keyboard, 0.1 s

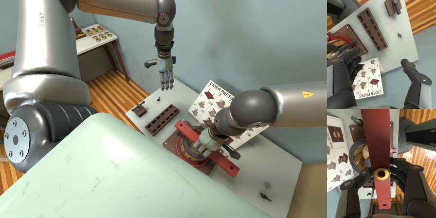R 178 496 123, 1 100 -1, -71 0 -71, 33, tips 0 -26 144, 23 25 146, 0 25 146, -23 25 147. L 5 429 458, 1 100 0, -22 0 97, 95, tips 0 57 145, 23 -56 147, 0 -56 147, -23 -56 147. Base. Camera 801, 0 85 53, 100 0 0

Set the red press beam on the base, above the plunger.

R> d2 w5 x15
